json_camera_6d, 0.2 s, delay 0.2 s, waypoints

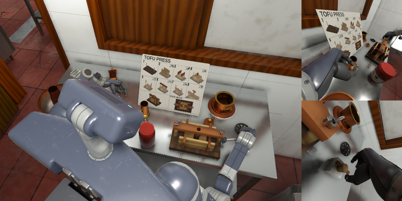R 519 223 1179, 42 63 66, 21 -77 60, 28, tips 15 17 125, 15 76 126, 7 44 74, -10 40 66, -21 39 59. L -158 -23 1259, 50 85 15, -76 52 -39, 5, tips 15 -32 125, 16 -61 125, 6 -44 74, -10 -40 66, -22 -39 60. Base. Camera 1179, -2 -61 -79
{"right": {"position": [0.519, 0.223, 1.179], "rotation": [-0.883, 0.116, 0.456, 0.209, -0.771, 0.601], "gripper": 0.028, "thumb": [0.015, 0.017, 0.125], "index": [0.015, 0.076, 0.126], "middle": [0.007, 0.044, 0.074], "ring": [-0.010, 0.040, 0.066], "little": [-0.021, 0.039, 0.059]}, "left": {"position": [-0.158, -0.023, 1.259], "rotation": [0.411, -0.085, -0.908, -0.759, 0.519, -0.392], "gripper": 0.005, "thumb": [0.015, -0.032, 0.125], "index": [0.016, -0.061, 0.125], "middle": [0.006, -0.044, 0.074], "ring": [-0.010, -0.040, 0.066], "little": [-0.022, -0.039, 0.060]}, "base": [0.000, 0.000, 0.000]}

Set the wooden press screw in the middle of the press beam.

{"right": {"position": [0.520, 0.233, 1.192], "rotation": [-0.883, 0.115, 0.455, 0.210, -0.771, 0.602], "gripper": 0.027, "thumb": [0.015, 0.017, 0.125], "index": [0.015, 0.076, 0.126], "middle": [0.007, 0.044, 0.073], "ring": [-0.010, 0.040, 0.065], "little": [-0.021, 0.039, 0.059]}, "left": {"position": [-0.158, -0.023, 1.259], "rotation": [0.413, -0.084, -0.907, -0.758, 0.520, -0.394], "gripper": 0.004, "thumb": [0.015, -0.032, 0.125], "index": [0.015, -0.061, 0.125], "middle": [0.006, -0.044, 0.073], "ring": [-0.010, -0.040, 0.066], "little": [-0.021, -0.039, 0.060]}, "base": [0.000, 0.000, -0.001]}
